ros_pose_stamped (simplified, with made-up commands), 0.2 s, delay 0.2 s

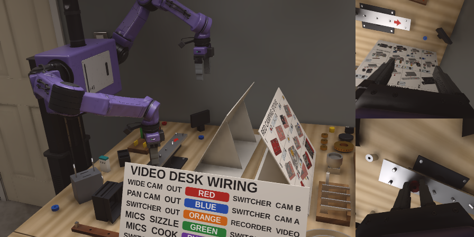R 416 -132 91, 0 0 -100, -56 83 0, 24. L 520 200 341, 0 0 -100, 0 100 0, 94. Base. Camera 1015 -1232 755, -38 85 -37, 92 38 -8
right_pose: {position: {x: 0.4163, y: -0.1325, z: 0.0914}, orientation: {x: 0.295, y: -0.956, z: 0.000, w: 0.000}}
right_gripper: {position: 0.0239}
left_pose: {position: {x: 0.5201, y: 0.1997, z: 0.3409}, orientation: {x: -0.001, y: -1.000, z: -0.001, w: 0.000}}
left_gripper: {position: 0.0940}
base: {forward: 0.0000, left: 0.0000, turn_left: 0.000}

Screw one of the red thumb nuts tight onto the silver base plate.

right_pose: {position: {x: 0.4163, y: -0.1325, z: 0.0914}, orientation: {x: -0.261, y: -0.965, z: 0.000, w: 0.000}}
right_gripper: {position: 0.0000}
left_pose: {position: {x: 0.5203, y: 0.1999, z: 0.3408}, orientation: {x: -0.001, y: -1.000, z: 0.000, w: 0.000}}
base: {forward: 0.0001, left: 0.0000, turn_left: 0.000}
